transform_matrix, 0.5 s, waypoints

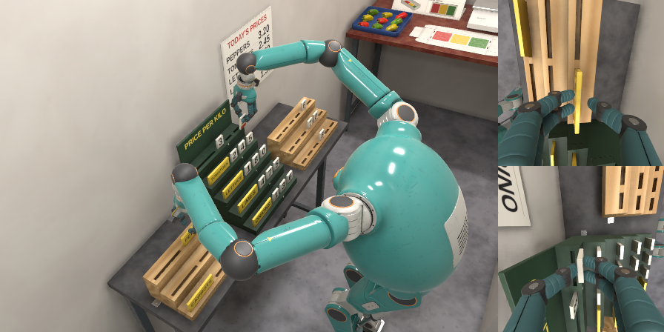R 593 -74 263, 17 -1 -99, -99 1 -17, 3, tips 0 -11 145, 12 9 146, -12 10 146. L 511 387 176, 16 0 -99, 99 -1 16, 18, tips 0 18 145, 12 -17 146, -12 -17 147. Base. Camera -150 945 1191, 43 -59 -68, -85 -53 -7
right matrix: -0.010 -0.986 0.169 0.593 -1.000 0.008 -0.009 -0.074 0.007 -0.169 -0.986 0.263; gripper: 0.003; thumb: 0.000 -0.011 0.145; index: 0.012 0.009 0.146; middle: -0.012 0.010 0.146
left matrix: 0.008 0.988 0.157 0.511 1.000 -0.009 0.004 0.387 0.005 0.157 -0.988 0.176; gripper: 0.018; thumb: 0.000 0.018 0.145; index: 0.012 -0.017 0.146; middle: -0.012 -0.017 0.147
base: 0.000 0.000 0.000

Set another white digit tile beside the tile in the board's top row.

right matrix: -0.009 -0.983 0.181 0.614 -1.000 0.009 -0.005 -0.011 0.004 -0.181 -0.983 0.260; gripper: 0.000; thumb: 0.000 0.000 0.140; index: 0.012 0.001 0.143; middle: -0.012 0.001 0.142
left matrix: 0.008 0.988 0.157 0.511 1.000 -0.008 0.003 0.387 0.004 0.157 -0.988 0.176; gripper: 0.019; thumb: 0.000 0.019 0.145; index: 0.012 -0.018 0.146; middle: -0.012 -0.016 0.147
